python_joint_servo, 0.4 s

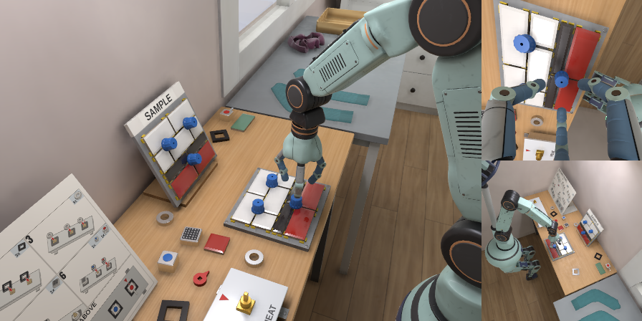R joints 28 9 120 8 42 162, 332 -183 98, 0 0 -100, -96 27 0, 59, tips 0 -37 146, 32 18 146, -33 19 147. Torso joints 172. Base. Camera 174 550 732, 31 -73 -61, -92 -39 -1
arm.servo_j([0.495, 0.150, 2.091, 0.141, 0.737, 2.826])
arm.gripper.move(0.059)
arm.move_thumb(0.000, -0.037, 0.146)
arm.move_index(0.032, 0.018, 0.146)
arm.move_middle(-0.033, 0.019, 0.147)
torso.move(0.172)
base.move(0.000, 0.000, 0.000)

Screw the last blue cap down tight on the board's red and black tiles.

arm.servo_j([0.507, 0.049, 1.999, 0.120, 0.932, 2.847])
